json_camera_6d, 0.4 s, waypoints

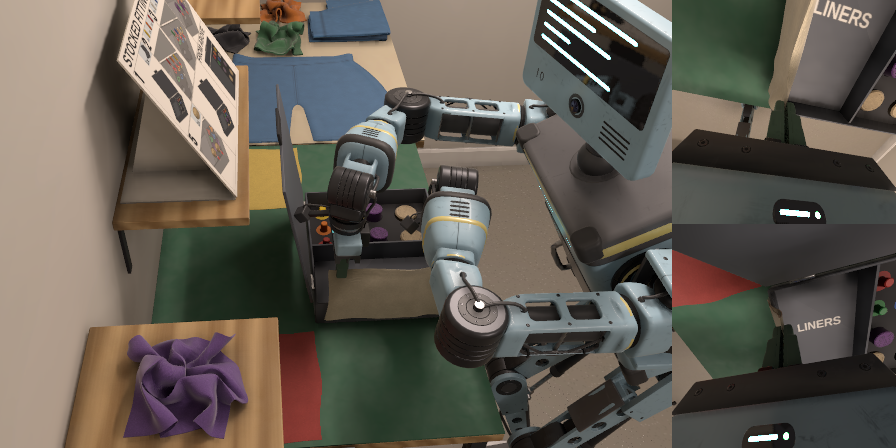R 11 92 1368, -7 74 66, -10 -67 74, 2. L 209 85 1386, -4 74 67, -9 -67 74, 2. Base. Camera 1126, 3 -74 -67
{"right": {"position": [0.011, 0.092, 1.368], "rotation": [-0.993, 0.009, -0.119, -0.095, -0.668, 0.738], "gripper": 0.002}, "left": {"position": [0.209, 0.085, 1.386], "rotation": [-0.995, 0.029, -0.096, -0.090, -0.670, 0.736], "gripper": 0.002}, "base": [0.000, 0.000, 0.000]}

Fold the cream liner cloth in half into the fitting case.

{"right": {"position": [0.006, 0.078, 1.409], "rotation": [-0.993, 0.010, -0.119, -0.095, -0.670, 0.736], "gripper": 0.004}, "left": {"position": [0.205, 0.070, 1.428], "rotation": [-0.995, 0.026, -0.100, -0.092, -0.674, 0.733], "gripper": 0.003}, "base": [0.000, 0.000, 0.000]}
